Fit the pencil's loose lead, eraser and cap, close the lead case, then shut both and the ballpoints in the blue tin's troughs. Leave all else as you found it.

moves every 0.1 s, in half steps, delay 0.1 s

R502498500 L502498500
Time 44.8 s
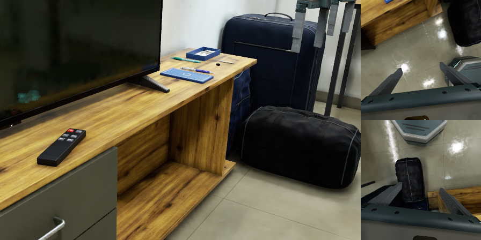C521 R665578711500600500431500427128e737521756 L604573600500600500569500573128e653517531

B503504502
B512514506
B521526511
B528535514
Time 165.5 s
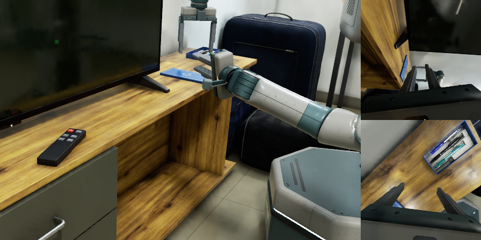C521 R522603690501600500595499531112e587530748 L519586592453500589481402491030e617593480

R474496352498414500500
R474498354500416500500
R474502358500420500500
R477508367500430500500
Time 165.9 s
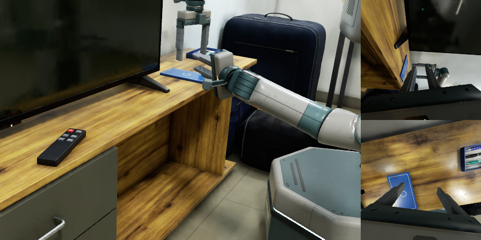C521 R517603665500600501569499572112e572530733 L519586592453500589481402491030e617593480

R481522393498452500500
R488532425498474502500
R495528458
hold
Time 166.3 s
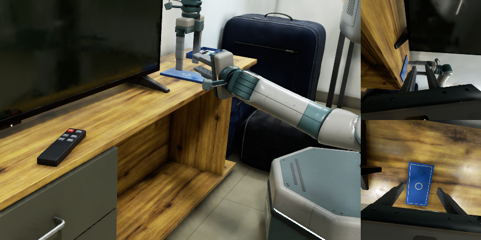C521 R514607648500600501548499588112e563533718 L519586592453500589481402490030e617593480

hold
hold
hold
R500500502500500500500
hold
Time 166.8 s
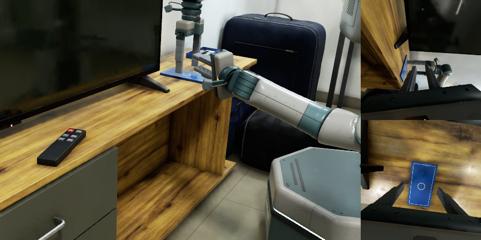C521 R514608647500600500547500588112e562534717 L519586592454500589481402491030e618593480

R502508502
R502522502
R502532502
R502534502
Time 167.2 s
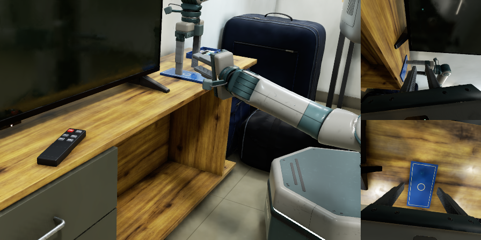C521 R514610647500600500547500588112e562535717 L519586592453500589481402490030e618593480

R502526502
hold
hold
hold
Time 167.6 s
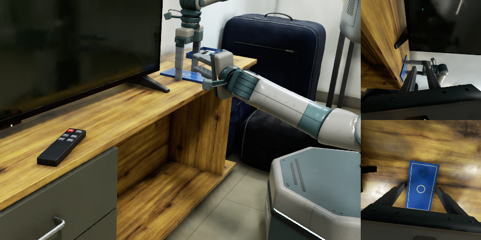C521 R514615647500600500547500588112e563538716 L519586592454500589481402491030e618593480

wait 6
R502498502500498500460
R502498502500498500460
R502498502500500500460
R500498500500500500490
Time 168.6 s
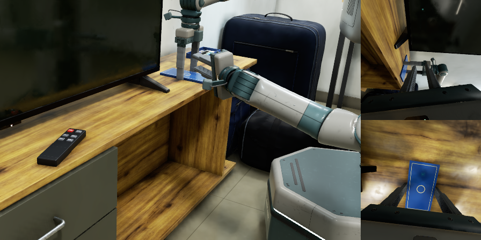C521 R514615648500600500546500589091e563538716 L519586592454500589481402491030e618593480

R500484500498500500490
R500458500498500500490
R508442525500514500500e506466526
R519446565502536500500e527466558
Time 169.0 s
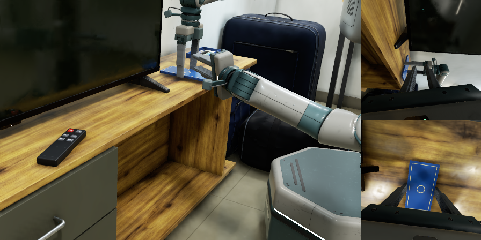C521 R514611648500600500547500588091e563537717 L519586592454500589481402490030e618593480

R529462606502560502500
R537482633500576502500
R540492647502582502500
R541498651502586502500
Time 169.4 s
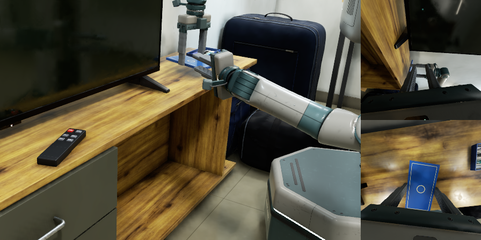C521 R518605664499600501573501568091e570532729 L519586592454500589481402491030e618593480

R541500651502586502500
R541500651502586502500e594492590
R543500653502586504500e595488584
R543502653502586504500e599490578
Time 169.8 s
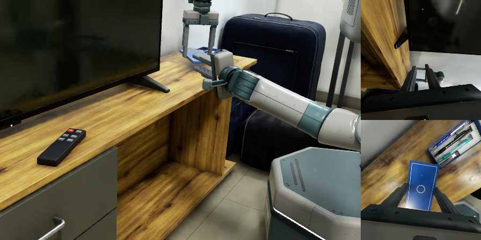C521 R525606690498600502597501525091e585532745 L519586592454500589481402491030e618593480

R543502649500586504500e598490570
R540500645500582504500
R535500630502574504500
R531500608502560504500
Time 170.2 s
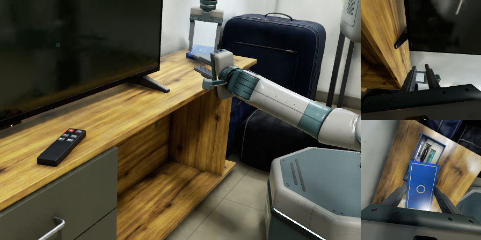C521 R531606714497600504597504476091e601530758 L519586592454500589481402491030e618593480

R520500575502542502500
R511498541
hold
hold
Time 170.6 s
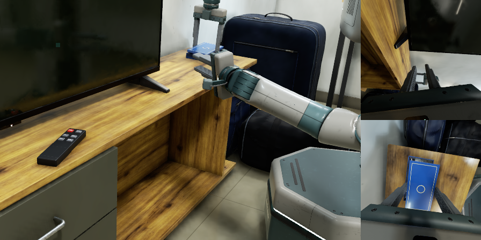C521 R534607726497600505589505455091e610529763 L519586592454500589481402491030e618593480

hold
hold
R499500508500502502500
R495504516
R496508520
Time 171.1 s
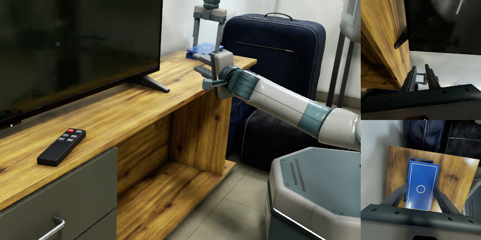C521 R534607727497600505589505454091e611529763 L519586592454500589481402491030e618593480

R496510520
R497510516500500500500
R497508510
R499504506
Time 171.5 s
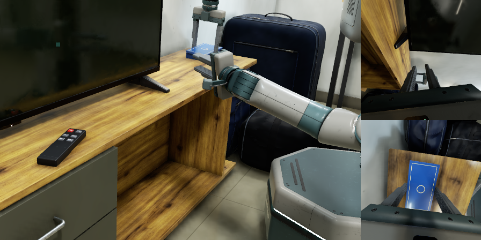C521 R533609730497600505588505454091e611530763 L519586592454500589481402491030e618593480

R498502504
R498500504
R499500506
R499500506
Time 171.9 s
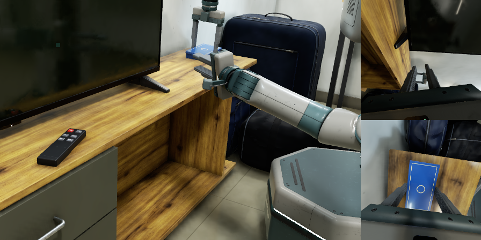C521 R533609731497600505588505454091e611530763 L519586592454500589481402491030e618593480

R499500506
R500500504498500500500
hold
R502500502496500498500
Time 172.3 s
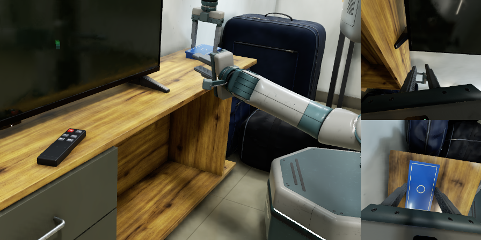C521 R533610732497600505588505454091e611530763 L519586592454500589481402491030e618593480

R500500500496500496500
R500502500494500495500
R500502498494500495500
R502504498
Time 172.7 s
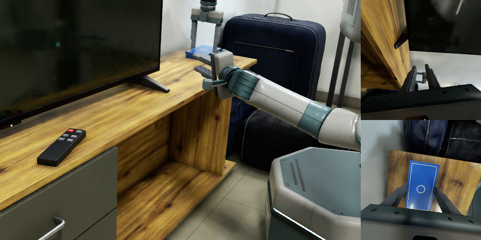C521 R533610732499600502589501454091e611530763 L519586592454500589481402491030e618593480

R502506498
R502506500
R502508500
R502512500
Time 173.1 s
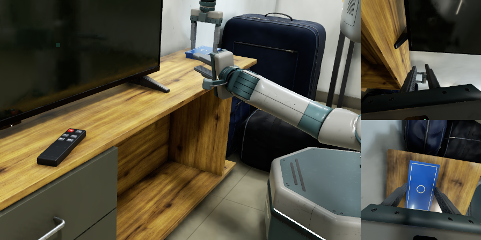C521 R533611732500600500589500454091e611531763 L519586592454500589481402491030e618593480

R502514500
R502516500
R502516500
hold
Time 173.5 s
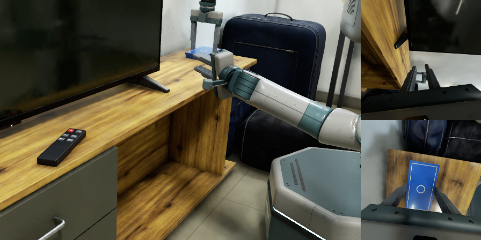C521 R533611732500600500589500454091e611531763 L519586592454500589481402491030e618593481

hold
hold
hold
hold
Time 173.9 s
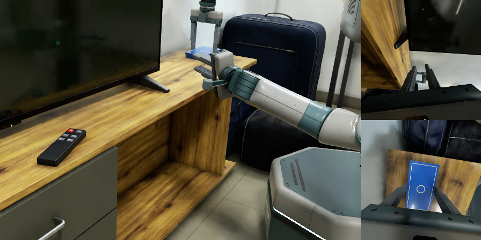C521 R533611732500600500589500453091e611531763 L519586592454500589481402491030e618593481

hold
hold
hold
hold
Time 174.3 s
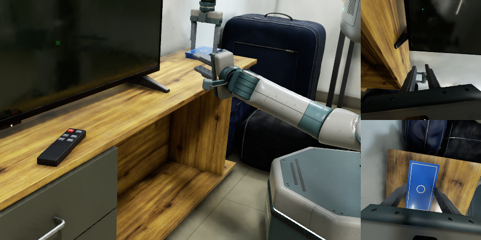C521 R533611732500600500589500453091e611531763 L519586592454500589481402490030e618593481

hold
hold
hold
hold
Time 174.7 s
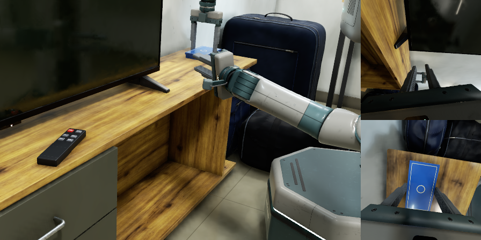C521 R533611732500600500589500453091e611531763 L519586592454500589481402491030e618593481

hold
hold
hold
hold
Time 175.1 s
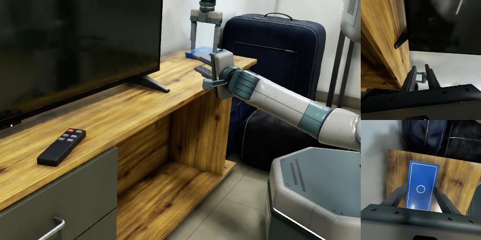C521 R533611732500600500589500453091e611531763 L519586592454500589481402491030e618593481

hold
hold
hold
hold
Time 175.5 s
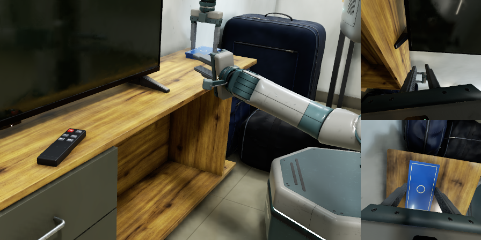C521 R533611732500600500589500453091e610531763 L519586592454500589481402491030e618593481

hold
hold
hold
hold
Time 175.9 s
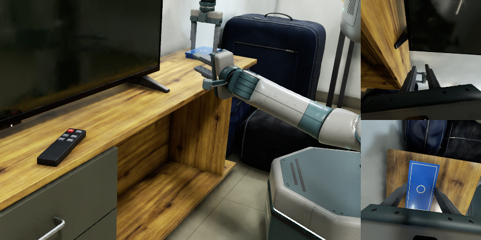C521 R533611732500600500589500453091e610531763 L519586592454500589481402491030e618593481

hold
hold
hold
hold
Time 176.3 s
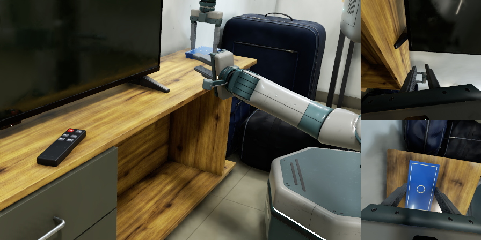C521 R533611732500600500589500453091e610531763 L519586592454500589481402491030e618593481

R500500500
hold
hold
hold
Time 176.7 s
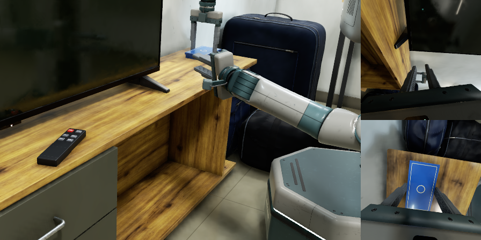C521 R532611732500600500589500454091e611531763 L519586592453500589481402491030e618593480

R502498500
hold
hold
hold
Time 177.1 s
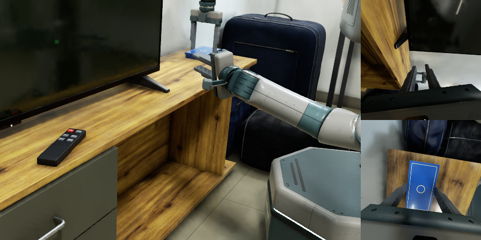C521 R532611732500600500589500454091e611531763 L519586592453500589481402491030e618593480

hold
R502498500500500500510
hold
hold
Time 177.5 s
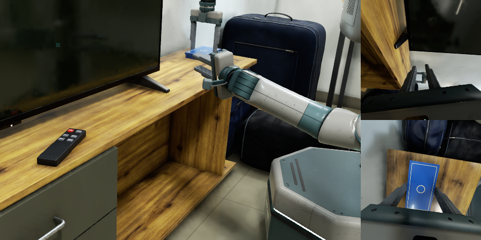C521 R533611732500600500589500454101e611531763 L519586592454500589481402491030e618593480

R500498498
R502498498
R504498498
R506494498
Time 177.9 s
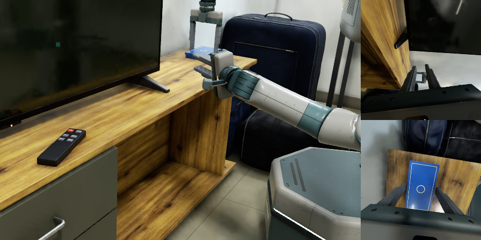C521 R533611732501600500589500454101e611531763 L519586592454500589481402491030e618593480

R506486498
R504470498
R502450498
R515430493
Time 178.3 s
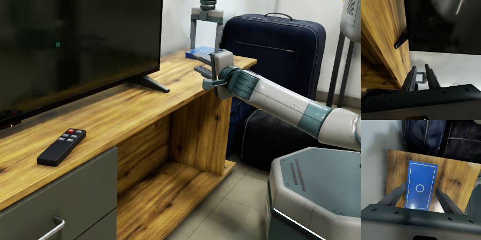C521 R533608732500600500589500454101e611530763 L519586592454500589481402491030e618593480

R542416478
R571414464
R588420452
R590432452
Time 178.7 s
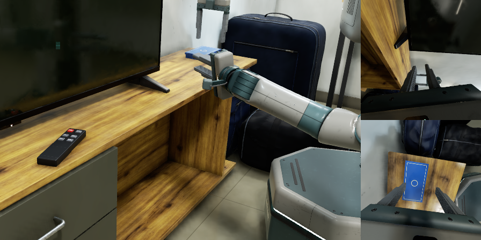C521 R540595728500600500588500453101e615526766 L519586592454500589481402491030e618593481

R579448457
R558464469
hold
hold
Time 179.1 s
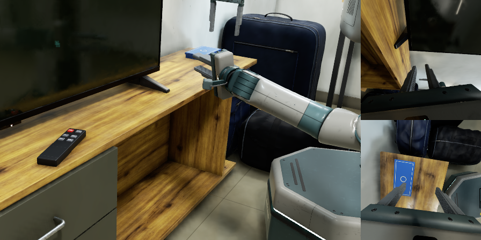C521 R552587722500600501589501454101e622522769 L519586592454500589481402491030e618593481

hold
hold
hold
hold
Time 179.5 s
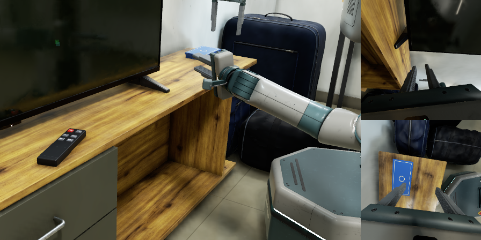C521 R553587722500600500589500454101e623522769 L519586592454500589481402491030e618593481

hold
hold
hold
hold
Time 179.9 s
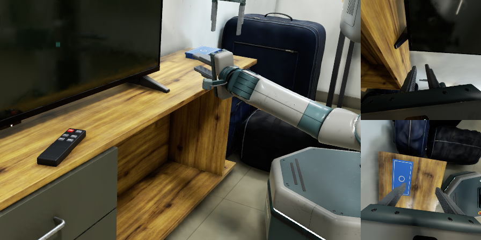C521 R553587722500600500589500454101e623522769 L519586592454500589481402491030e618593480

done
